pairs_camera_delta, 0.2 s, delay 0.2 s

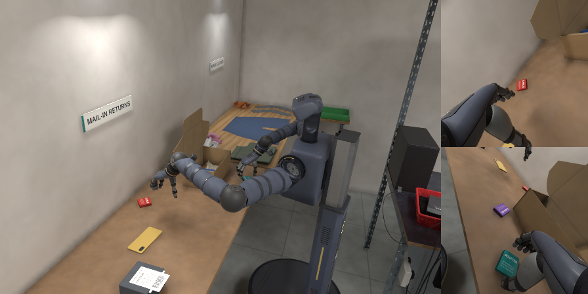R 158 162 1853, -3 91 41, -95 10 -30, 68, tips 15 5 125, 21 89 126, 4 89 125, -13 89 121, -28 90 108. L -243 198 1445, -3 91 42, 77 29 -57, 96, tips 15 10 124, 21 -101 126, 4 -103 125, -13 -104 122, -28 -102 103. Base. Camera 1742, 3 -91 -41

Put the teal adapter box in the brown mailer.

R: position x=+0 y=+10 z=+4 rotation rx=-0.5 ry=-0.2 rz=+0.4 grip=-1 thumb thumb_x=+0 thumb_y=+0 thumb_z=+0 index index_x=+0 index_y=+0 index_z=+0 middle middle_x=+0 middle_y=+0 middle_z=+0 ring ring_x=+0 ring_y=+0 ring_z=+0 little little_x=+0 little_y=+0 little_z=+0 | L: position x=-37 y=+47 z=-60 rotation rx=-0.2 ry=-8.4 rz=-4.3 grip=-1 thumb thumb_x=+0 thumb_y=+0 thumb_z=+0 index index_x=+0 index_y=-1 index_z=+0 middle middle_x=+0 middle_y=+0 middle_z=+0 ring ring_x=+0 ring_y=+0 ring_z=+0 little little_x=+0 little_y=+0 little_z=+0 | base forward=+0 left=+0 turn_left=+0.0
